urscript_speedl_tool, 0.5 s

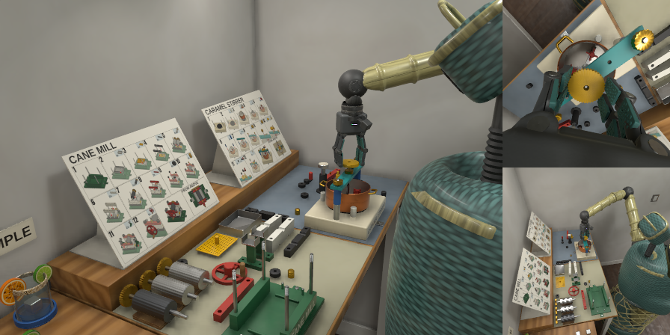R 293 432 1241, 0 100 -1, -99 0 -11, 55. Base. Camera 632, -1 34 94, 100 3 0

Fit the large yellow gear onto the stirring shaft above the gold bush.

speedl(in_tool([0.001, -0.001, 0.025, 0.00, 0.00, 0.00]), a=5)
rq_move(148)
set_base([0.000, 0.000, 0.000])
